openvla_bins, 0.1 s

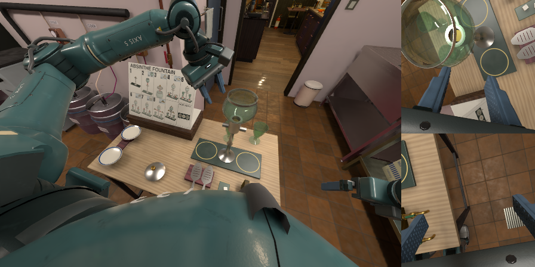R 423 172 379, 11 37 92, 94 26 -22, 110. L 46 -125 426, 38 51 77, -78 63 -4, 45. Base. Head 20 49. Camera 641, 0 -66 -75

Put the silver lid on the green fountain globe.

128 128 128 128 128 128 255 124 130 130 123 122 116 104 128 128 128 128 128
